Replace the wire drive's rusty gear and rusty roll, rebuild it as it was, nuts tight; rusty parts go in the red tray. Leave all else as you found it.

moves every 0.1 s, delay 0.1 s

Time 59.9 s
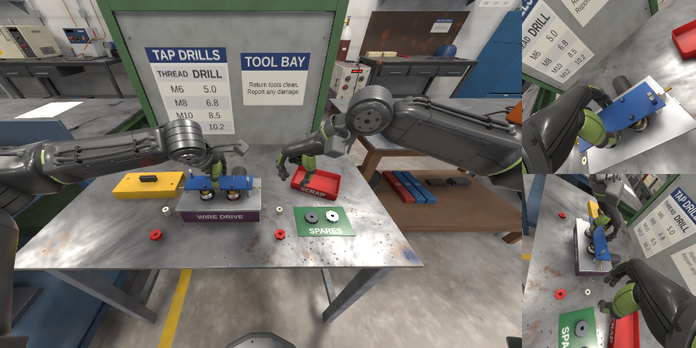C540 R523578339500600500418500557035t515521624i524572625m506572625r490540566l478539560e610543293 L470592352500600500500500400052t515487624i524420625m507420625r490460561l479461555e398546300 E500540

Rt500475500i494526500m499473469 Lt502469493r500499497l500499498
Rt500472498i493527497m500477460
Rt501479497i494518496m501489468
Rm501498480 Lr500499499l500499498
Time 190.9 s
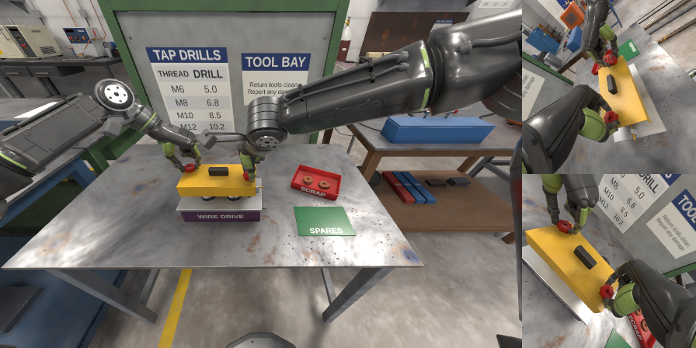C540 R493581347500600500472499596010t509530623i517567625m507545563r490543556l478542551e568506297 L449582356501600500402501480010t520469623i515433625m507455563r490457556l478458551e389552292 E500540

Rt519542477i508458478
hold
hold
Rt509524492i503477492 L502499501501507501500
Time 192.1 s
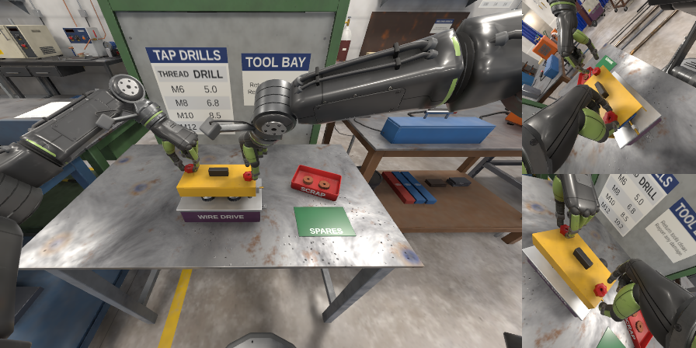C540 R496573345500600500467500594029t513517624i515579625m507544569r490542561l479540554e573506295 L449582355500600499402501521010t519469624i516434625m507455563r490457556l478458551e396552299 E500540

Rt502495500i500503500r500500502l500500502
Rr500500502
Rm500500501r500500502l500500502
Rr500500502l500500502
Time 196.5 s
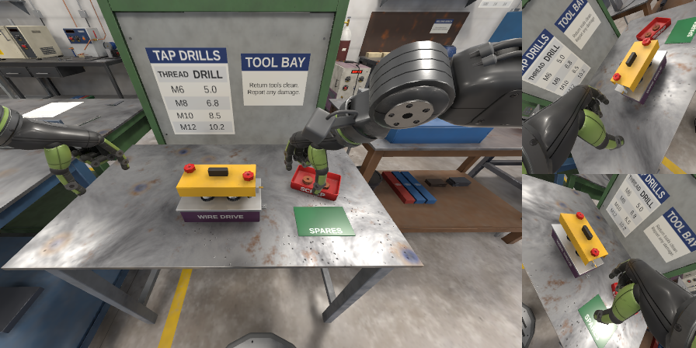C540 R523563325500600500451500587049t515503624i515590625m506544574r490540566l479539560e608510275 L418563325500600501450501414049t515497624i515409625m506456574r490460566l479460559e368552251 E500540

hold
hold
hold
hold
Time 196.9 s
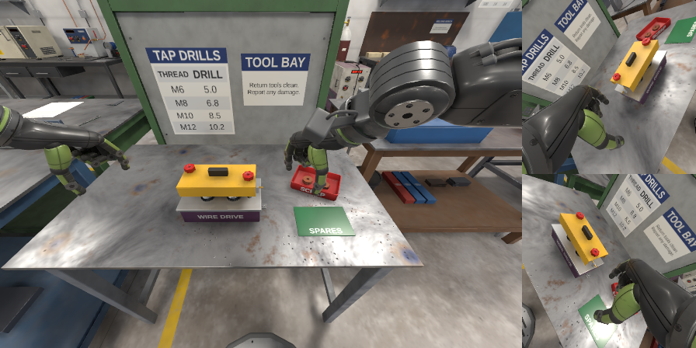C540 R523563325500600500451500587049t515503624i515590625m506544574r490540566l479539560e608510275 L418563325500600501450500414049t515497624i515409625m506456574r490460566l479460559e368552251 E500540

hold
hold
hold
hold
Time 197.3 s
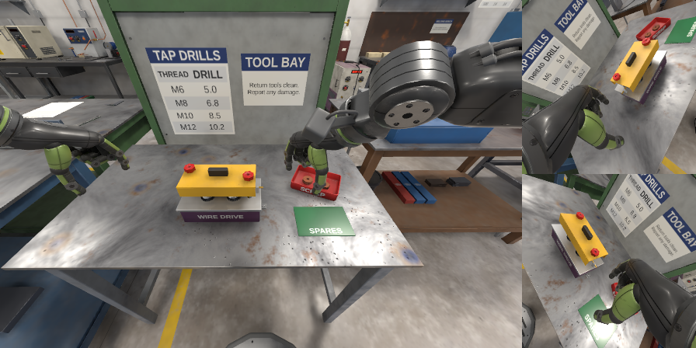C540 R523563325500600500451500587049t515503624i515590625m506544574r490540566l479539560e608510275 L418563325500600501449500414049t515497624i515409625m506456574r490460566l479460559e368552251 E500540

done
